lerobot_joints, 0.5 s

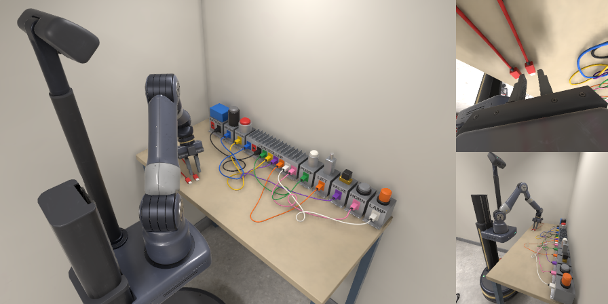R joints -48 48 84 -13 71 159, 358 265 39, -10 -42 -90, 97 -24 1, 26. Torso joints 517. Base. Camera -222 -645 939, 52 61 -60, 75 -66 -3
{"j1.pos": -48.2, "j2.pos": 47.9, "j3.pos": 84.1, "j4.pos": -12.7, "j5.pos": 71.3, "j6.pos": 158.9, "grip.pos": 23, "t1.pos": 516.7, "forward.pos": 0.0, "left.pos": 0.0, "turn_left.pos": 0.0}

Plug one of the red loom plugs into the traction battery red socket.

{"j1.pos": -48.1, "j2.pos": 50.2, "j3.pos": 84.5, "j4.pos": -12.6, "j5.pos": 68.3, "j6.pos": 159.3, "grip.pos": 23, "t1.pos": 516.8, "forward.pos": 0.1, "left.pos": -0.1, "turn_left.pos": 0.0}
